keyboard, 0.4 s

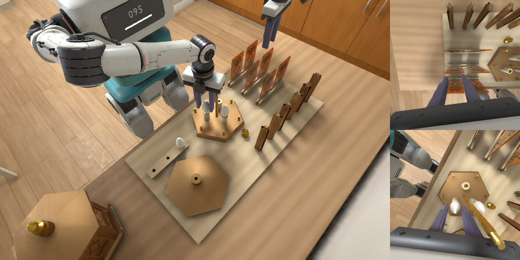R -16 653 498, 0 100 0, 92 0 -40, 41. L 243 569 736, 0 100 0, -62 0 -79, 40. Base. Camera 781, -7 85 52, 100 8 0

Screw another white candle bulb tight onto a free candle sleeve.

R> a1 f1 w1 e17 x15
